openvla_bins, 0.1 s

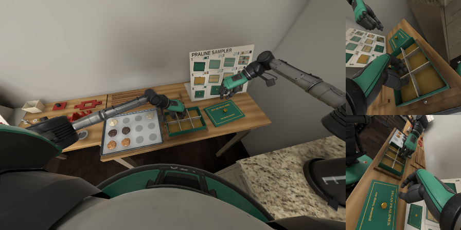R 280 -94 620, 1 56 83, -100 4 -2, 4, tips 15 34 125, 16 61 126, 6 44 74, -10 40 66, -21 39 59. L 28 13 653, 5 53 85, -97 24 -9, 15, tips 15 -31 124, 23 -62 125, 6 -62 125, -10 -41 65, -21 -39 58. Base. Head 8 56. Camera 611, 0 -56 -83

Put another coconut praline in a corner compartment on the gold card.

128 128 128 128 128 128 11 128 128 128 128 128 128 128 128 128 128 128 128 128 128 128 128 125 123 128 128 128 40 128 128 128 128 128 128 128 128 128 128 129 128 128 128 128 128 128 128 128 128
